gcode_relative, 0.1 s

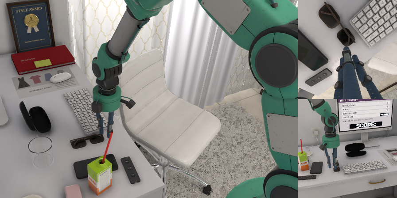R 593 -350 838, 0 0 -100, 71 -71 0, 26. Camera 279 500 1720, 15 -77 -62, -96 -25 8

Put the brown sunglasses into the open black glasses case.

G91 G1 X8.0 Y1.4 Z0.1 A0.0 B0.0 C-0.5 S25.8
